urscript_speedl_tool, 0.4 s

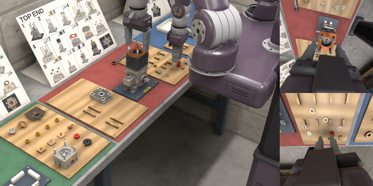R 172 847 1398, 0 100 0, 43 0 90, 25. L 3 713 1270, 0 100 0, 82 0 -57, 68. Base. Camera 1771, 1 59 80, 100 -2 0

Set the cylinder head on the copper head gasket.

speedl(in_tool([0.000, 0.000, 0.000, 0.00, 0.00, 0.00]), a=5) # right
rq_move(187) # right
speedl(in_tool([-0.109, -0.043, -0.074, 0.01, 0.00, -0.72]), a=5) # left
rq_move(63) # left
set_base([0.000, 0.000, 0.000])
